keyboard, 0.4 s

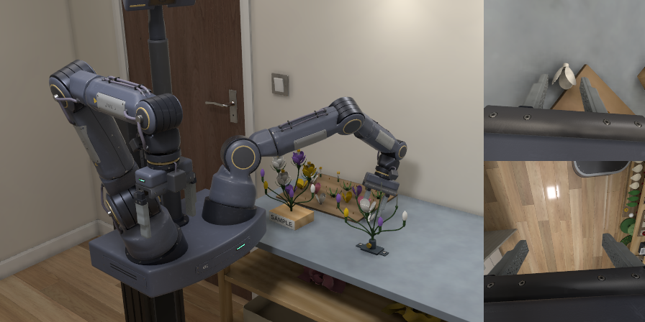R -170 557 1128, 0 100 0, 67 0 74, 110. L 400 939 1916, -35 90 -25, -94 -34 9, 47. Base. Camera 973, -1 36 93, 100 4 0

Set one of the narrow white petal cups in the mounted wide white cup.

L> a3 f5 s1
